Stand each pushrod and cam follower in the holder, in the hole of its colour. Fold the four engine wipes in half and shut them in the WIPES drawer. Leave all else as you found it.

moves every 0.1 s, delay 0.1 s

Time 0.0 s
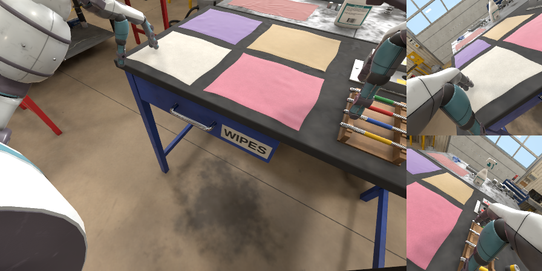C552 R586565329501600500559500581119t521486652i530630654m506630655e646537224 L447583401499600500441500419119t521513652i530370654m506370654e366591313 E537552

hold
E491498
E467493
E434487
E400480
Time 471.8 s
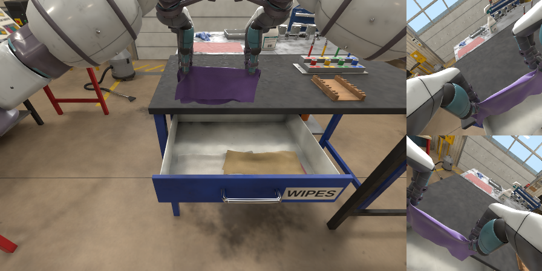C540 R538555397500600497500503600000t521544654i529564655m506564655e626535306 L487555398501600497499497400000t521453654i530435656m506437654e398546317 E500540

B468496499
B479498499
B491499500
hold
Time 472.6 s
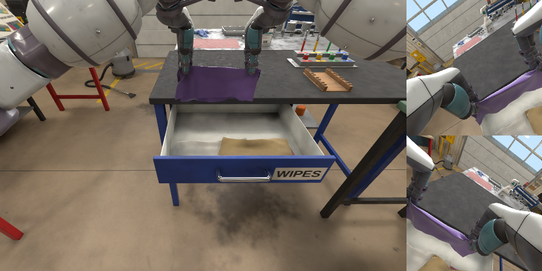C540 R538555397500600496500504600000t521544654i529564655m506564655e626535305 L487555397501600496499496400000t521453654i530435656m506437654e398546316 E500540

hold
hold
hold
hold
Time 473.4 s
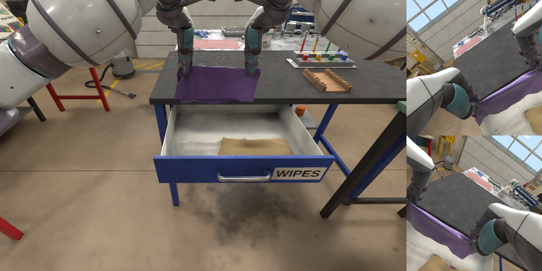C540 R538555397500600497500503600000t521544654i529564655m506564655e626535306 L487555398501600496499496400000t521453654i530435656m506437654e398546316 E500540

hold
hold
hold
hold
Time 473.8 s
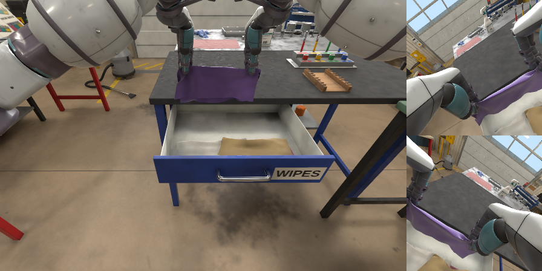C540 R538555397500600497500503600000t521544654i529564655m506564655e626535306 L487555398501600496499496400000t521453654i530435656m506437654e398546316 E500540

hold
hold
hold
hold
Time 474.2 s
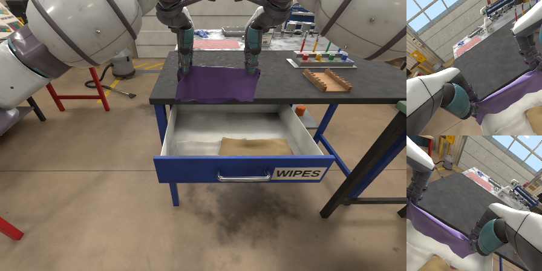C540 R538555397500600497500503600000t521544654i529564655m506564655e626535306 L487555398501600496499496400000t521453654i530435656m506437654e398546316 E500540

hold
hold
hold
hold
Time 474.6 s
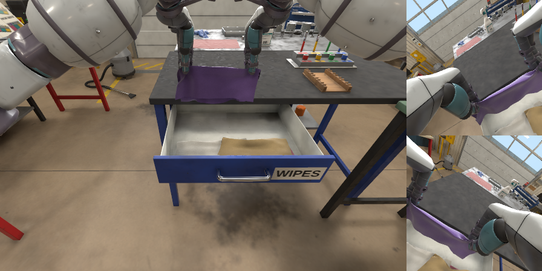C540 R538555397500600497500503600000t521544654i529564655m506564655e626535306 L487555398501600496499496400000t521453654i530435656m506437654e398546316 E500540

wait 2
R500502498 L500502498
R499505495 L499505495
R498510489499500500500 L498511489
R497515484 L497515483499500500500
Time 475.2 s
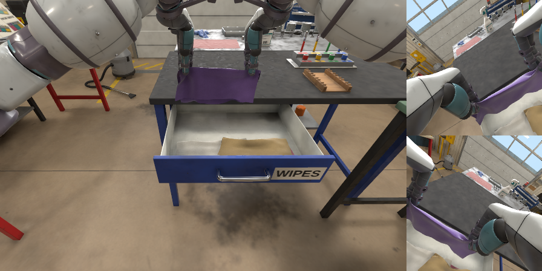C540 R538556396500600497500503600000t521544654i529564655m506564655e627536305 L487556396501600496499496400000t521453654i530435656m506437654e397547316 E500540

R496520480499500500500 L496520479498499500500
R496522477498499500500 L496522477
R497522476 L496522476498500501500
R497522477498500500500e509508492 L496522476e487510491
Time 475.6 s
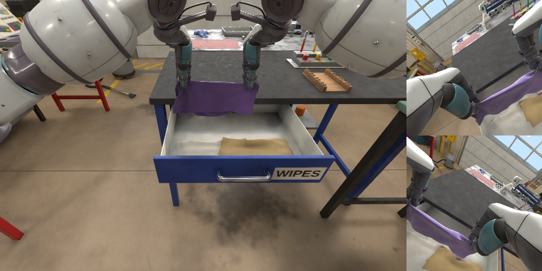C540 R537565386500600495499505600000t521544654i529564655m506564655e632542302 L485565386501600495500495400000t521453654i530435656m506437654e391554312 E500540

R497522478497500500500e508506493 L498522477498500500500e489509492
R498522479497500500500 L497523479497499500500
R498523480496500500500 L499522481496500500500
R499522482495500500500 L500522482495500500500
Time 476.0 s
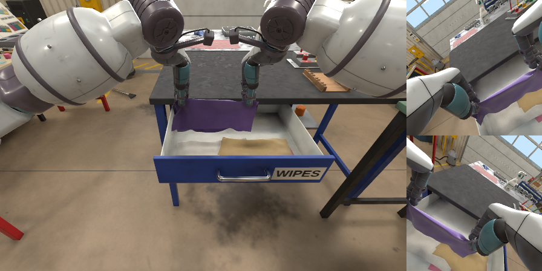C540 R536574378500600492499508600000t521544654i529564655m506564655e634544299 L485574378500600493501493400000t521453654i530435656m506437654e387558309 E500540

R500522483495500500500 L500522482495500500500
R500522483495500500500 L500522482495500500500
R500521484495500500500 L500521485494500500500
R500521487494500500500e503505497 L500520488494500500500
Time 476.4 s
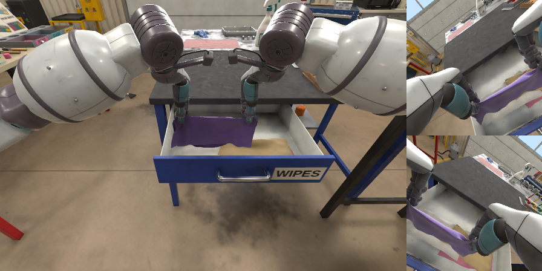C540 R535585369500599485500515599000t521544654i529564655m506564655e637550297 L484585368500599485501485401000t521453654i530435656m506437654e385565306 E500540

R500519493493500500500 L500519493494500500500e499505498
R500518498493500501500 L500519497493500500500
R500518502493500500500 L500518502493500500500
R500518506494500500500 L500517506493500500500
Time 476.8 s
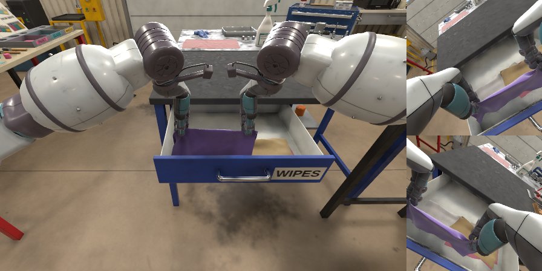C540 R536592366500597477500523597000t521544654i529564655m506564655e636551297 L485592365500597477501477403000t521453654i530435656m506437654e385567305 E500540

R499516512495500500500 L500516511494500500500
R500515515495500500500 L500516515496500500500
R500515516496500500500 L500515517496500500500
R500516517497500500500 L500515517496500500500
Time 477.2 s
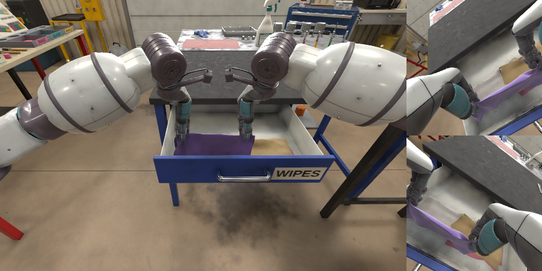C540 R535599370500595468500532595000t521544654i529563655m506564655e633554300 L484599369500595468501468405000t521453654i530435656m506437654e388570306 E500540

R501516517498500500500 L501515516
R500515516498500500500e492503506 L500516516499500500500
R500515516 L500516516499500500500
R500515516500500500500 L500516516
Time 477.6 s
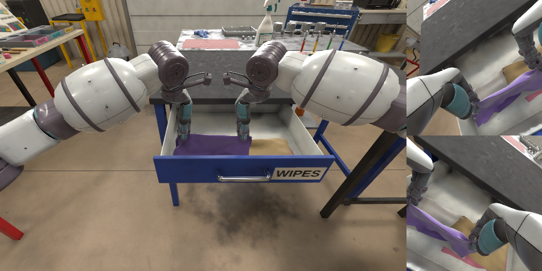C540 R535606376500593463500537593000t521543654i529563655m506564655e628557303 L484606376500593464501464407000t521453654i530435656m506437654e392572308 E500540

R500515516 L500515516500500500500
R501514516500500500500 L500514516e506500503
R501513515 L500512515500500500500
R500511514 L500509514
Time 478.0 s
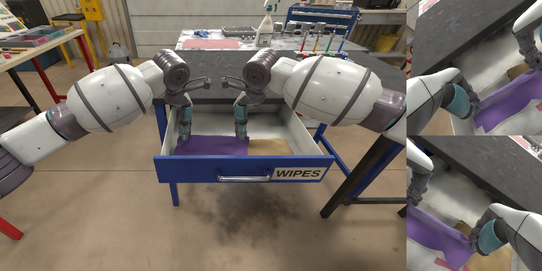C540 R536612384501593462499538593000t521543654i529563655m506564655e625559305 L484613383500593462501462407000t521453654i530435656m506437654e395573310 E500540

R500508512 L500508512
R500505510 L500506510
R500503506 L500504507
R499502503
